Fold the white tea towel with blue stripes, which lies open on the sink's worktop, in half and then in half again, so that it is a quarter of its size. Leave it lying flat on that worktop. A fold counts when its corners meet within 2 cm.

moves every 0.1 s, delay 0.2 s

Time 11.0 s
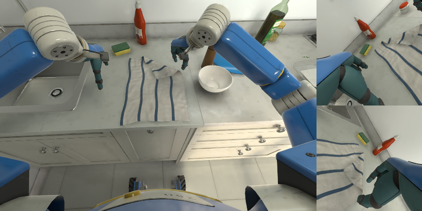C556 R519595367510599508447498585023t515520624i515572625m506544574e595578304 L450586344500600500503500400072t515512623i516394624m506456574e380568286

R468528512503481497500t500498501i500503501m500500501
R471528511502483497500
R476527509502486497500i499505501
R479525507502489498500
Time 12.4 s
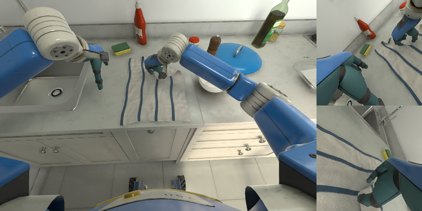C556 R496618377513598518418500557020t515522625i515571625m506544574e578585310 L450586344500600500503500400072t515512623i516394624m506456574e380568286

hold
hold
R501498499
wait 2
R501500499
R501504499
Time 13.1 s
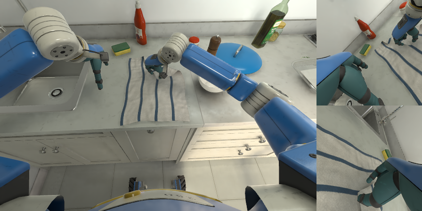C556 R496618376513598518418500557020t515522625i515571625m506544574e578585310 L450586344500600500503500400072t515512623i516394624m506456574e380568286

R501508499501500500500
R501508500
R501506500
hold
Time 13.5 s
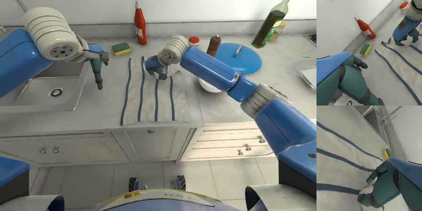C556 R496620376513597518418500557020t515522625i515571625m506544574e578586309 L450586344500600500503500400072t515512623i516394624m506456574e380568286

R501501499
R501500499
R501500499
R501500499
